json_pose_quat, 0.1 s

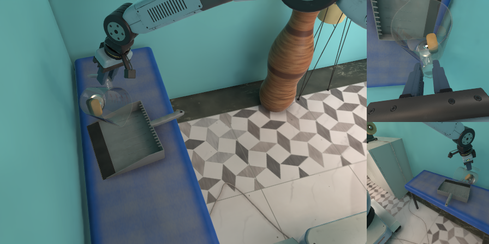R 799 737 701, 21 37 -90, -50 84 23, 22. Camera 74 695 1342, 60 -17 -78, -27 -96 0
{"arm": {"position": [0.799, 0.737, 0.701], "rotation": [0.150, -0.237, 0.946, 0.161], "gripper": 0.022}}

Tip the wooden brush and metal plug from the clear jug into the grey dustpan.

{"arm": {"rotation": [0.155, -0.238, 0.945, 0.162], "gripper": 0.001}}
